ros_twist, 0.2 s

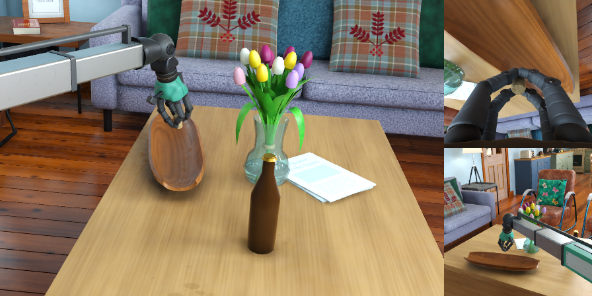R 975 249 148, 33 9 -94, -26 97 0, 0, tips 19 -4 146, 18 7 147, -18 6 146, -18 -5 146. Camera 14 -1040 751, 61 69 -39, 76 -64 6

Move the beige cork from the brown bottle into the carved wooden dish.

twist: {linear: {x: 0.000, y: 0.000, z: -0.102}, angular: {x: 0.00, y: 0.00, z: 0.00}}
gripper: {position: 0.000}
thumb: {thumb_x: 0.000, thumb_y: 0.000, thumb_z: 0.000}
index: {index_x: 0.000, index_y: 0.000, index_z: 0.000}
middle: {middle_x: 0.000, middle_y: 0.000, middle_z: 0.000}
ring: {ring_x: 0.000, ring_y: 0.000, ring_z: 0.000}
